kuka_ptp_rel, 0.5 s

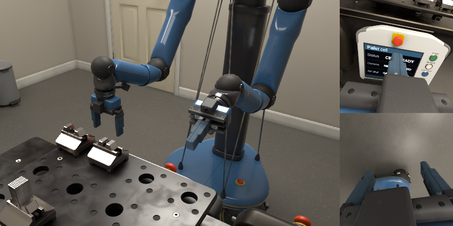R joints 1 30 85 0 -114 -1, 597 -227 727, 0 0 -100, 0 -100 0, 94. L joints -6 20 102 -8 -48 7, 740 169 893, 96 0 -28, 0 -100 0, 0. Torso joints 485. Camera 1258 411 1277, -76 -44 -48, -52 85 3

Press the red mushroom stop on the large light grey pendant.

R: PTP_REL {A1 -0.02, A2 -0.05, A3 0.17, A4 -0.01, A5 -0.08, A6 0.01}
L: PTP_REL {A1 0.22, A2 7.10, A3 -12.39, A4 -0.43, A5 5.30, A6 0.77}
